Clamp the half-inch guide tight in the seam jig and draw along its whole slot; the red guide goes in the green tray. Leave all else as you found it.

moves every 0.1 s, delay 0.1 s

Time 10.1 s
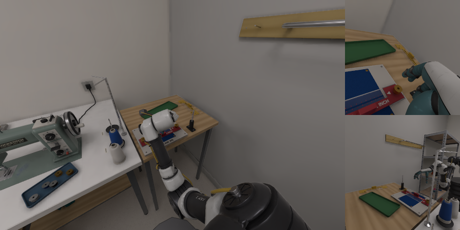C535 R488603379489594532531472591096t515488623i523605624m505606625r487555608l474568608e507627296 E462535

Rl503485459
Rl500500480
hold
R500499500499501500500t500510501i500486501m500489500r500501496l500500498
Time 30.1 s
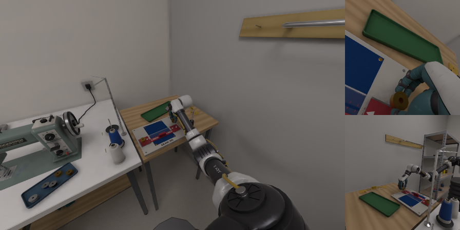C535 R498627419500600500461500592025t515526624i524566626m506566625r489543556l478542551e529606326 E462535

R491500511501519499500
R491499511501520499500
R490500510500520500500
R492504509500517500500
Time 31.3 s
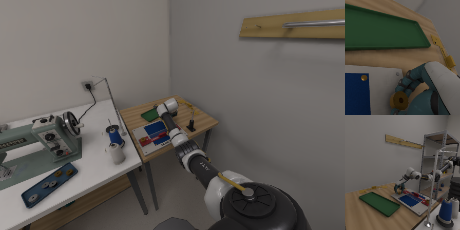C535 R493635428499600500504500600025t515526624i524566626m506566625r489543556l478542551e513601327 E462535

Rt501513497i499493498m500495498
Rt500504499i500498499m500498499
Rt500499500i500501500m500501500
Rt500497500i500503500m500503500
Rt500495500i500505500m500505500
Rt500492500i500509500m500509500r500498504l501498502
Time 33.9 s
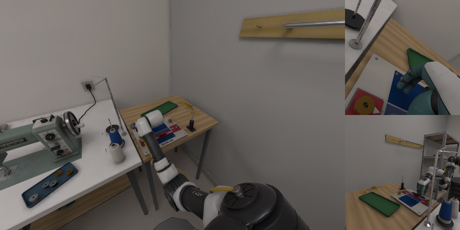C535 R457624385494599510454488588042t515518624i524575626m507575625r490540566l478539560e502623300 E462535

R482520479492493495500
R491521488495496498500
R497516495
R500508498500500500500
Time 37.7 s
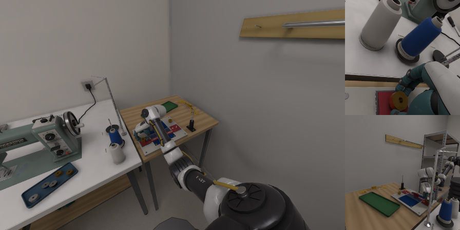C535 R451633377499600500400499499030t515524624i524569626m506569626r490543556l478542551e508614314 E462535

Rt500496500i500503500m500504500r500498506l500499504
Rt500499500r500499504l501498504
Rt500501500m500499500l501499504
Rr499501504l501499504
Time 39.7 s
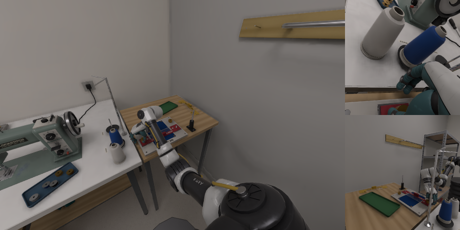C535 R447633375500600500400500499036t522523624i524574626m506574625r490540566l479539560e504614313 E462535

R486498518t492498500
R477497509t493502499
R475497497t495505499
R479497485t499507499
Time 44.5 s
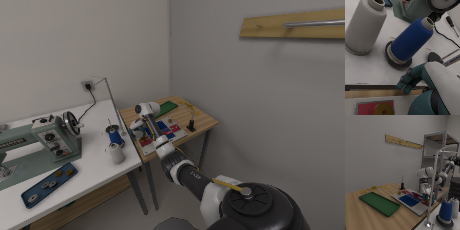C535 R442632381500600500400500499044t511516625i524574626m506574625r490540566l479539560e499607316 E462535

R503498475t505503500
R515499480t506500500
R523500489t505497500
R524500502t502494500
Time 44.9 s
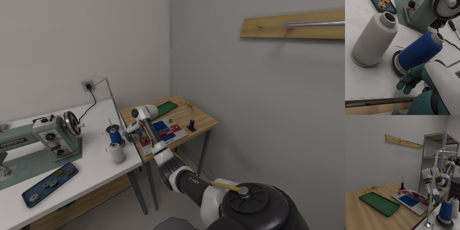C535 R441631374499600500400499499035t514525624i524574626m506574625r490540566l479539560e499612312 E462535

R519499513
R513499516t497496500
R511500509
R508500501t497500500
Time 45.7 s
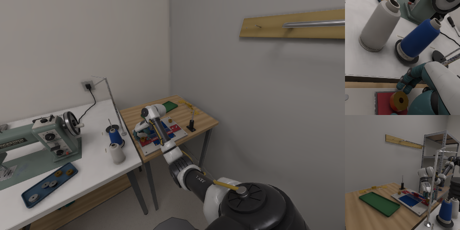C535 R451632377500600500400500499041t515518624i524574626m506574625r490540566l479539560e507613315 E462535

Rt500504500i500493499m500495500
Rt500504500
Rt500504500i500494499m500495500
Rt500503500i500496500m500495500
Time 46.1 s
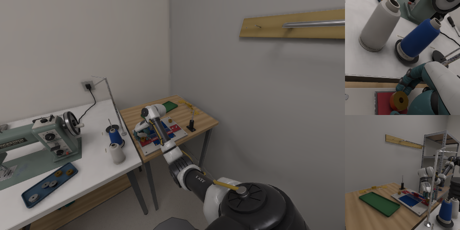C535 R451632377500600500400500499032t515522624i524568625m506570625r490540566l479539560e507613315 E462535

Rt500503500i500496500m500495500
Rt500503500i500501500m500495500
Rt500502500i499499500m500499500
Rt501508498i499496499m500497498r500501498l500501498
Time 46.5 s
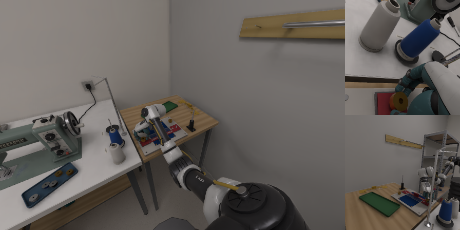C535 R451632377500600500400500499028t515524624i524567625m506567626r490540566l479539560e507613315 E462535

Rt501513497i499493498m500494497r500500497l501500497
Rt501510498i499495499m500495498r500500497l501500497
Rt500510498i499494499m500494498r500500497l501501497
Rr500500497l501500497
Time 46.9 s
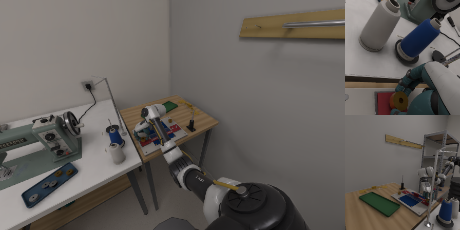C535 R451632377500600500400500499027t515525624i524567625m507567625r490540563l479539557e507613315 E462535

Rt501511498r500500497l500500498
Rr500500497l500500498
Rm499493498l500500498
Rt501512497i499493498r500501498l500501498
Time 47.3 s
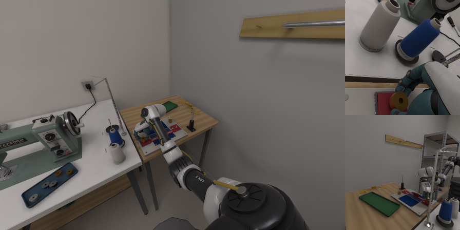C535 R451632377500600500400500499026t515525624i524567626m507567625r490540559l479540554e507613315 E462535

R500498499500499500500r500501498l500501498
R500498499500492500500
R500498499500485500500t501513497r499501499l500501499
R500497499500481500500
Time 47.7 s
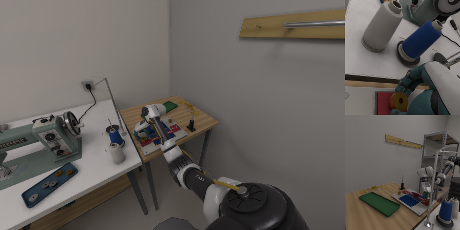C535 R451632377500600500400500492026t515525624i523566625m506566625r490541557l478541552e507613316 E462535

R500495499501481500500r500501499
R501493498501484500500
R501491498500488500500t500514496i499492498m500493497r500502499
R499486500t500515496
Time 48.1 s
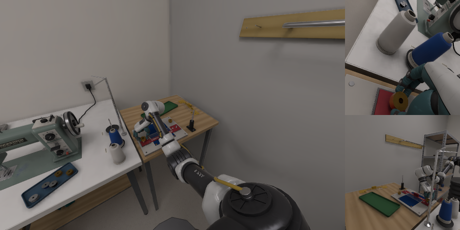C535 R451631377499600500405500469026t515525624i523566625m506566625r490542556l478541551e505607319 E462535

R498483502500500500500
R495487507500508500500
R492494511500513499500
R489499515500517500500
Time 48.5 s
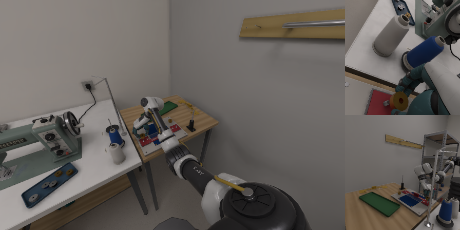C535 R450626380500600500404500472026t514525624i523566625m506566625r490543556l478541551e503604322 E462535

R488500517501518500500
R489501518501519500500
R488500518501519500500
R489501518500518500500
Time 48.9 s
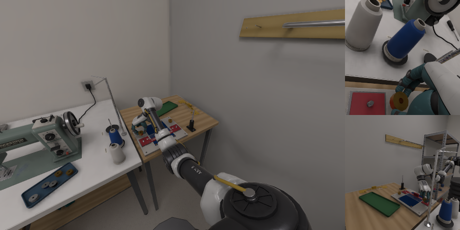C535 R446627387500600500400500496026t514525624i523566625m506566625r490543556l478541551e500602322 E462535

R489502517500517500500
R491508513501514500500
R493514508501510500500
R497516503501506500500
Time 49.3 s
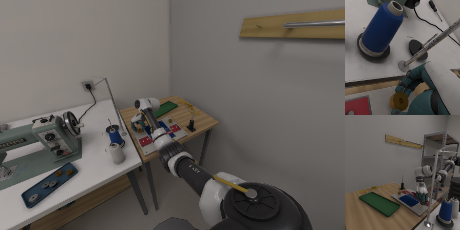C535 R442630394500600500402500518026t514525624i523566625m506566625r490543556l478541551e497599322 E462535

R499512500
R500505498
hold
R500499498
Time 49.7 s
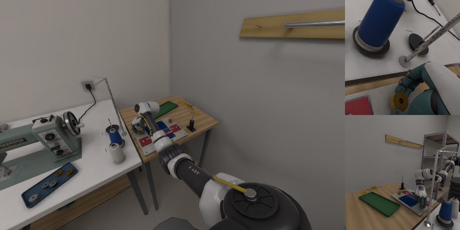C535 R441635395500600500402500522026t514525624i523566625m506566625r490543556l478541551e497601321 E462535

hold
hold
Rt501507499i500496499m500496499
Rt501500500i500499500m500499500
Rt500498500i500502500m500502500
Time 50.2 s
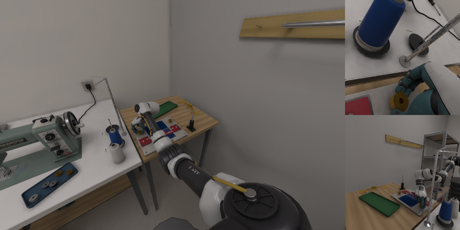C535 R441635395500600500402500522026t514525624i524566625m506566625r490543556l478541551e497601321 E462535

Rt500496500i500505500m500504500
Ri500504500
Rt500499500i500504500m500503500
Rm500502500r500499502l501498503
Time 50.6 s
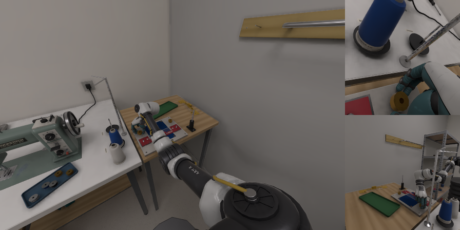C535 R441635395500600500402500522035t514521624i524571625m506570625r490543556l478541551e497601321 E462535

Rr500498506l500498505
Rm500501500r500498504l500499504
Rt501500500r500498506l500500502
R500493499r500499505l501500502
R500484499
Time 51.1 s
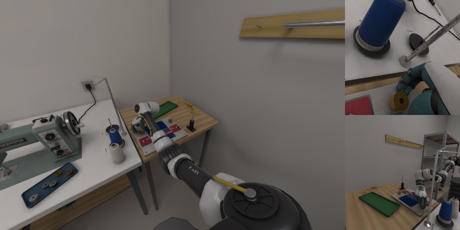C535 R441635395500600500402500522036t514521624i524572625m506572625r490541561l478540556e497601321 E462535

R505475498501502501500l500500502
R513470496503507501500r500500501l500500502
R522475495504513502500
R528484494506516503500
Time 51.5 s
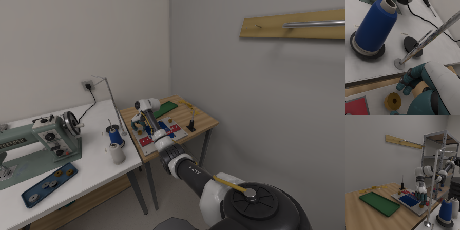C535 R443627394499600502403499525036t515521624i524572625m506572625r490540565l478539558e498602320 E462535

R531493493507518503500l500500501
R532497493507519503500
R532498493507519502500
R532499494507519502500
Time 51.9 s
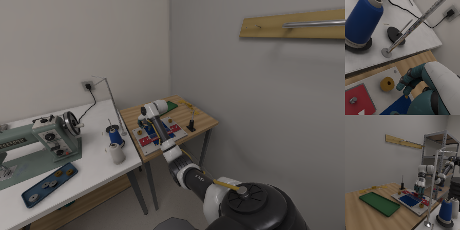C535 R456623393496599513414490550036t515521624i524572625m506572625r490540566l478539559e511616313 E462535

R531499493507519501500
R531499493507519501500
R531500494507519500500
R531502494507519500500
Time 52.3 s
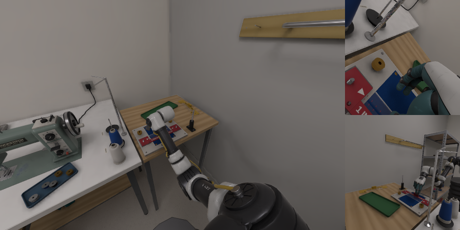C535 R468623391499598522428484567036t515521624i524572625m506572625r490540566l478539560e517623307 E462535

R527510494505516499500
R520519495504512499500
R512523497503508499500
R505520498
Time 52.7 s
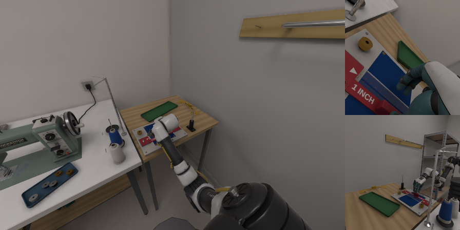C535 R479627390504596529444478580036t515521624i524572625m506572625r490540566l478539560e523628299 E462535

R501512499
R499505499
R499500499
hold
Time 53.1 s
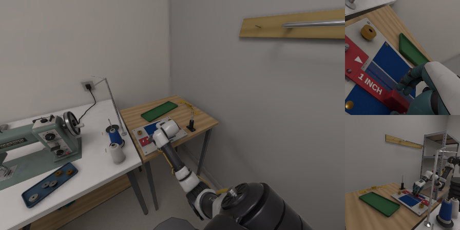C535 R480634390506595530447477582036t515521624i524572625m506572625r490540566l478539560e525630295 E462535

hold
Rt500505500i500495500m500495500
R500498498500500501500
Ri500495500m500495500
Rt500504500i500495500m500495500
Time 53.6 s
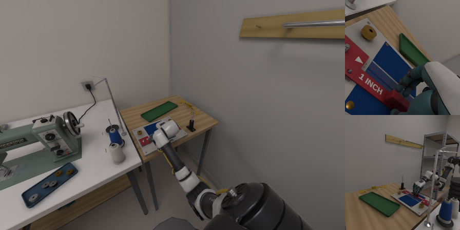C535 R480634390505595530447477582027t515526624i524568625m506568625r490540566l478539560e525630295 E462535

Ri500495500m500495500
Rt500504500i500495500m500495500
Rt500504500i500495500m500495500
Rt500504500i500495500m500495500
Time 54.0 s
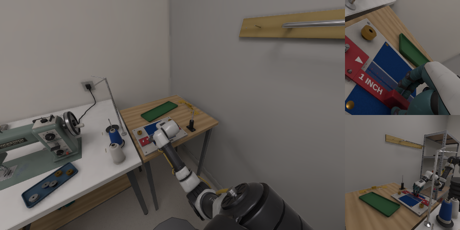C535 R480634390505595530447477582018t515529624i524562625m506562625r490540566l478539560e526630295 E462535

Rt500504500i500495500m500499500
Rt500499500i500494500
Rt500505499i499497499m500496499
Rt501512496i498494497m500492497r500500498l501500498
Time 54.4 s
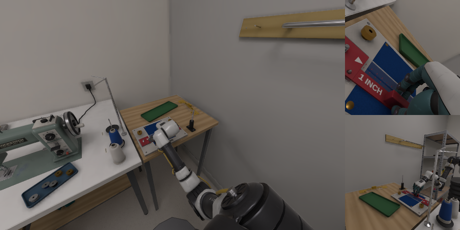C535 R480633390505595530447477582014t515531625i524558626m506561626r490540566l478539560e526630295 E462535

R500495498t502520493i498491495m500490495r500500497
R500490498t502520493l501501497
R499486499i498490496m499490495r500500497
R499485499i498490497m499490496r500500497l501500498
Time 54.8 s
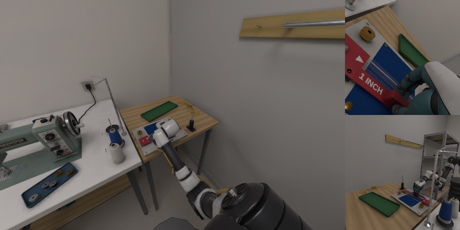C535 R480632390505595530447477582010t516533624i524558625m507558625r490540563l479540557e525630295 E462535

R500486498t502520493m499491496r500500497l500500498
R500487498r500500497l500500498
hold
R499495499r500501497l500501498
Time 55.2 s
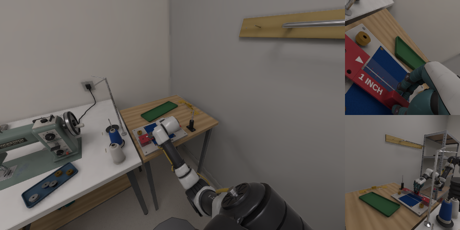C535 R480627390505595530447477582010t515533624i524557625m507558625r490540560l479540554e525629298 E462535

hold
hold
Rr499501499l500501498
R500494499
R499487499
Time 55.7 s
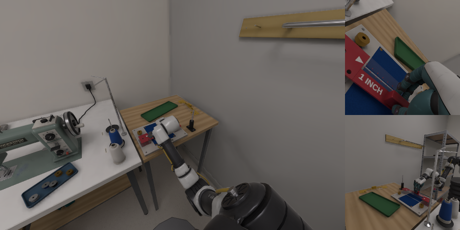C535 R480627390505595530447477582010t515533624i524557625m507558625r490541557l478541552e524629298 E462535

R495481506500499500500r500501499
R488482517499497499500
R481487529498496499500
R475494538498495499500
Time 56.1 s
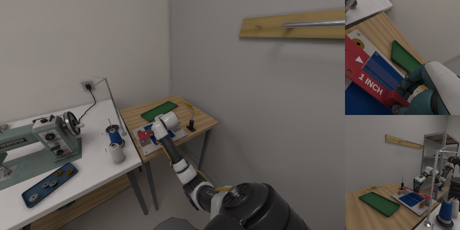C535 R478622393505595530446478581010t515533624i524557625m507558625r490542556l478542551e521626303 E462535

R473499540498494499500
R475502538499494499500
R480502531499495499500
R484501522500496500500
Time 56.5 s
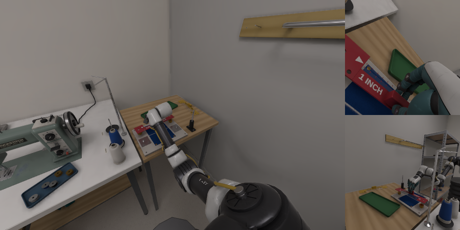C535 R469621408504596526440482578010t515533624i524557625m507558625r490542556l478542551e511616313 E462535

R490500513
hold
R499498500500500500500
hold
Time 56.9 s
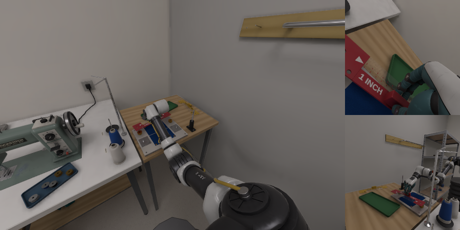C535 R464622415504597526437482575010t515533624i524557625m507558625r490542556l478542551e507610317 E462535

hold
hold
B503494502
B507484505
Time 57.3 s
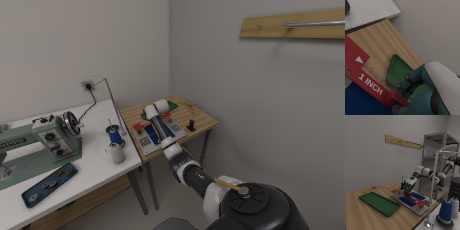C535 R464622415504597526437482576010t515533624i524557625m507558625r490542556l478542551e507610318 E462535

B513472508
B518461510
B522452513
B524445515
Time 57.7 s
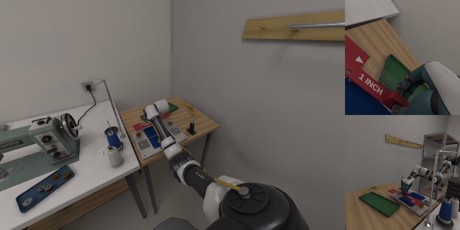C535 R465622416504596526437482575010t515533624i524557625m507558625r490542556l478542551e508610320 E462535

B526442516
B527441516
B527442516
R497497496 B525446515
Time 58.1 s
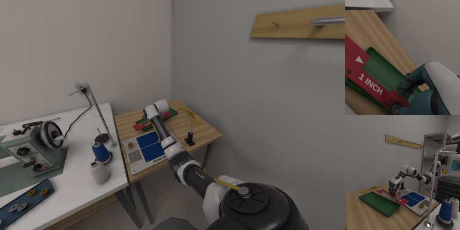C535 R464623415504597525437482576010t515533624i524557625m507558625r490542556l478542551e506610318 E462535

B523451514
B519459512
B514469509
B509480505
